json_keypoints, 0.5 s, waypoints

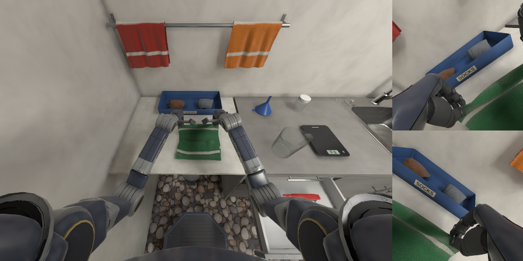R 616 -110 365, 21 7 -98, 98 3 21, 0, tips 16 38 125, 22 54 127, 7 50 127, -12 47 121, -28 49 109. L 610 86 365, 20 -8 -98, -98 4 -21, 1, tips 15 -37 125, 22 -53 126, 4 -53 127, -13 -47 122, -28 -49 109. Base. Head 0 52. Camera 109 0 943, 61 0 -79, 0 -100 0
{"right": {"points": [591.0, -118.6, 482.3, 605.9, -109.9, 363.1, 625.5, -109.3, 367.3], "thumb": [16.1, 37.7, 125.3], "index": [22.2, 53.9, 126.6], "middle": [7.5, 50.5, 126.9], "ring": [-12.5, 46.8, 121.3], "little": [-27.7, 49.0, 109.3]}, "left": {"points": [585.9, 95.5, 482.3, 600.2, 86.1, 363.1, 620.6, 85.3, 367.5], "thumb": [15.3, -36.8, 124.7], "index": [22.3, -52.6, 126.4], "middle": [4.3, -52.8, 126.5], "ring": [-12.7, -47.4, 121.9], "little": [-28.0, -49.0, 109.5]}, "base": [0.0, 0.0, 0.000], "head": [0.001, 0.906]}

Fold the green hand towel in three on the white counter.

{"right": {"points": [591.1, -118.5, 483.5, 606.1, -109.9, 364.3, 625.6, -109.2, 368.5], "thumb": [19.0, 72.7, 108.4], "index": [19.5, 33.6, 117.1], "middle": [5.4, 38.3, 120.7], "ring": [-12.4, 47.4, 121.1], "little": [-28.0, 48.5, 109.3]}, "left": {"points": [585.9, 95.4, 483.6, 600.7, 86.0, 364.5, 620.3, 85.3, 368.6], "thumb": [19.0, -69.8, 109.1], "index": [18.6, -30.7, 116.3], "middle": [4.8, -41.7, 120.6], "ring": [-12.6, -47.0, 121.7], "little": [-27.9, -49.0, 109.5]}}
